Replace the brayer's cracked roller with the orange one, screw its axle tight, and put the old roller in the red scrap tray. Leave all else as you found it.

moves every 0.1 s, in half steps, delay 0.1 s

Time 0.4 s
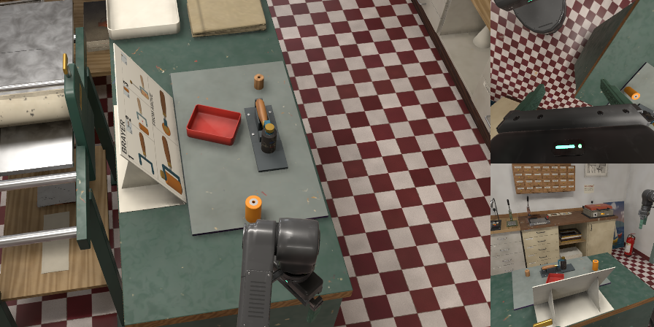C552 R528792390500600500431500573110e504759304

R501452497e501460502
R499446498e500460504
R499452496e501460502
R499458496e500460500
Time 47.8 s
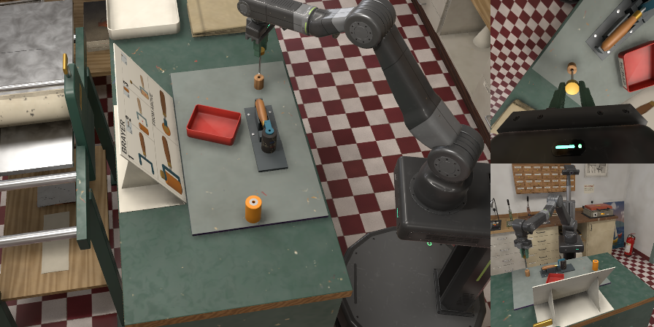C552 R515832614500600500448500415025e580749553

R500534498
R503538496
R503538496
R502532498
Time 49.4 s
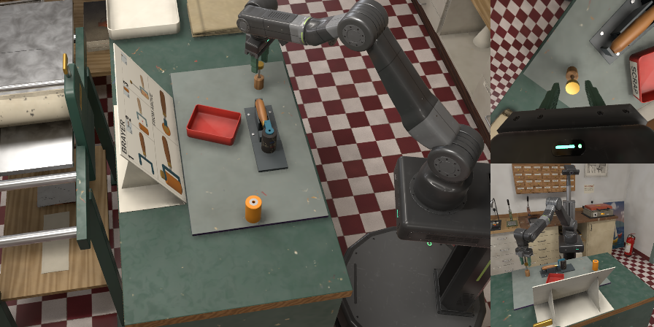C552 R515846615500600500448500415049e577753555

R503486496
R503472496500500500526
R505452487500500498500
R507442473499500496500
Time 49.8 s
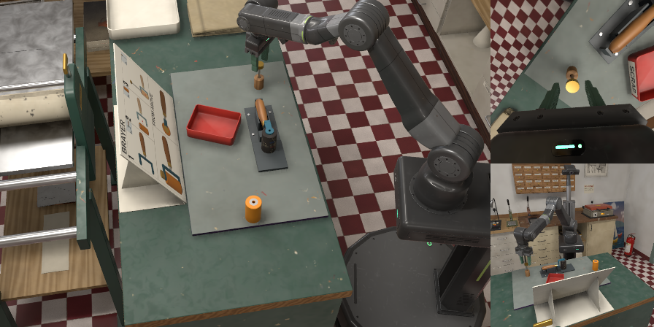C552 R515842614500600500448500415050e578751553

R513460441503502493500
R520484416510506488500
R522496404521514486500
R524500407531522485500
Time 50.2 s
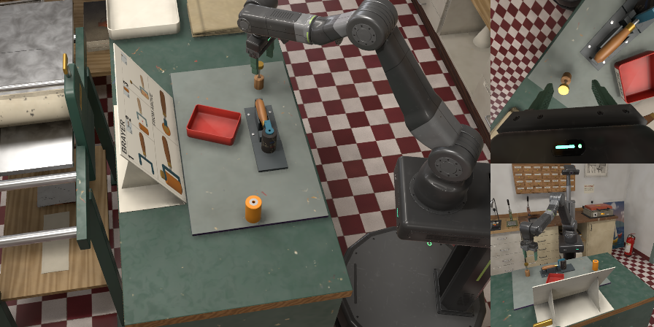C552 R518836600508600505445508417075e582742541

R523500409538526491500
R521500410543526500500
R519500408543522508500
R519500408540516514500
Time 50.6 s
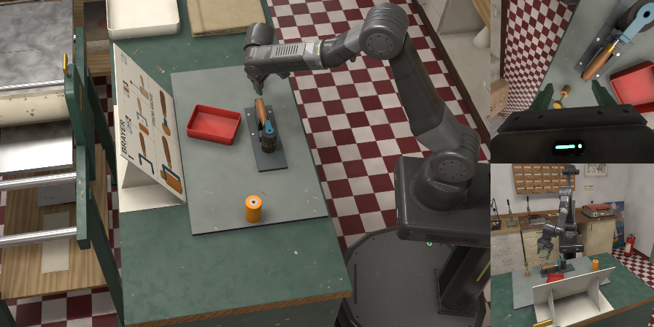C552 R523836580515593532431533435075e586734524

R517498410537510519500
R515498409534506527500
R513500407526502533500
R511500407520500536500
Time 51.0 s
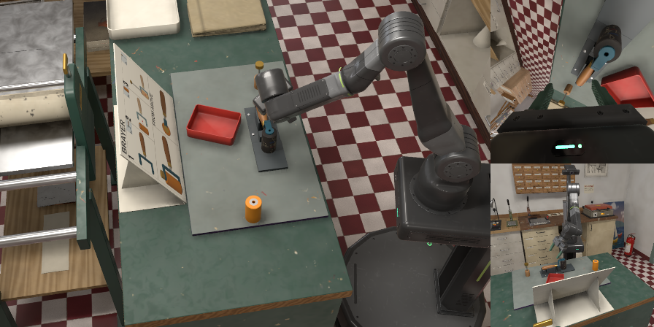C552 R526836560502583556421536450075e594728510

R509500406513498539500
R508504412504496542500
R504516438499502540500
R498530467494508533500
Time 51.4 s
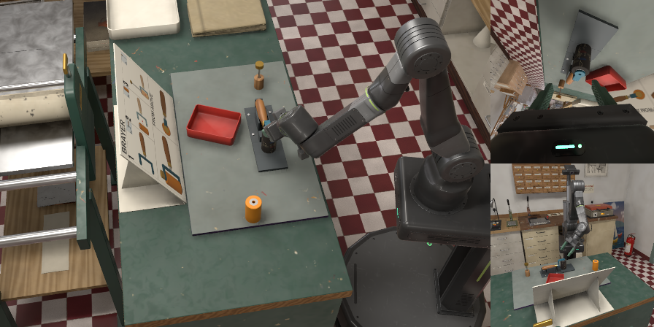C552 R527837540478574563414515451075e600725503

R495532493492510521500
R495522507493508513500
R498512510
R501504506500502502500
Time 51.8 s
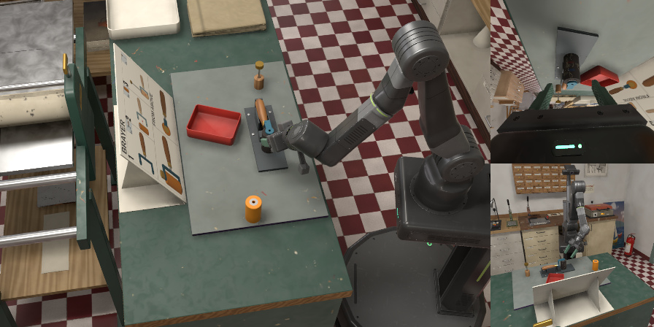C552 R526843538471573562410501456075e597727504

hold
hold
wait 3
R502500502
hold
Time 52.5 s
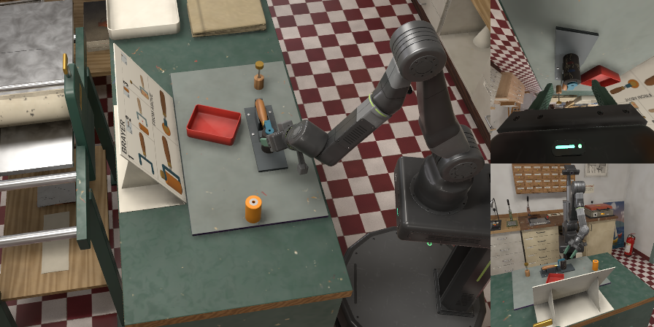C552 R526843539471573562410500457075e596727504

hold
hold
R501504506500500500492
R497514514
R491526525
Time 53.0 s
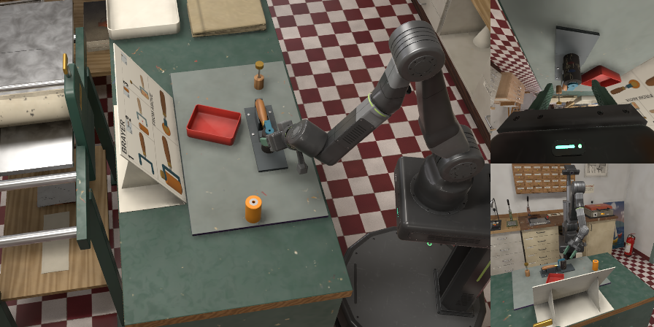C552 R526845540471573562410500457075e595728504

R487536534
R485540536
R486538534
R489528524
